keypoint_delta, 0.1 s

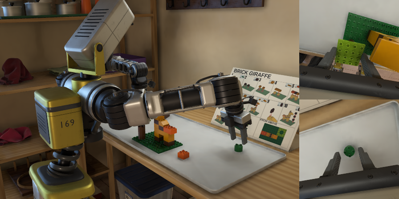R 335 494 1149, 21 97 13, 54 0 -84, 46. L -53 444 1292, -1 100 0, 60 0 -80, 63. Base. Camera 549, -1 27 96, 100 3 0

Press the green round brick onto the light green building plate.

R500500500 L502512495495500507509501492 B500500500
